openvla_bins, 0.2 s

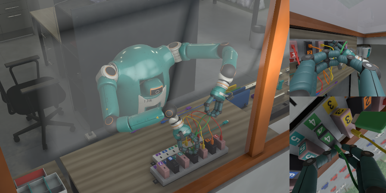R 234 265 1628, 50 84 21, 86 -44 -26, 7, tips 0 -11 142, 12 18 146, -12 9 144. L 306 92 1597, -40 91 -6, -68 -34 -65, 0, tips 0 7 129, 12 -4 130, -12 -2 130. Base. Camera 1233, -4 -83 -55

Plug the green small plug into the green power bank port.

127 125 127 128 128 128 62 128 128 128 128 128 128 128 126 128 128 128 128 128 128 128 1 128 128 128 128 128 128 128 128 128 128 128 128
